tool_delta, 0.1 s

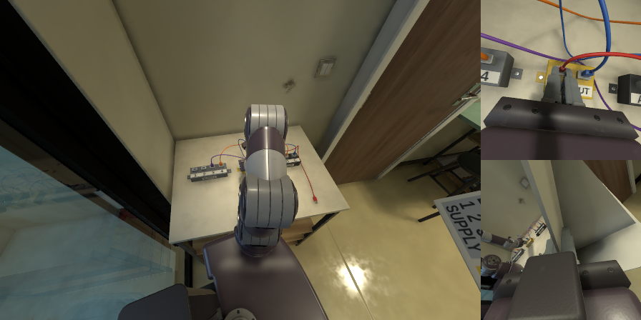R 585 407 -144, 10 22 97, 85 49 -20, 7. L 30 677 514, -12 74 66, 98 0 18, 10. Base. Head 70 52. Camera 739, 0 79 62, 100 0 0

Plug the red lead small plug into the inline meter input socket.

R501499501501501500493 L501500501500500500515 B500500500 E500500
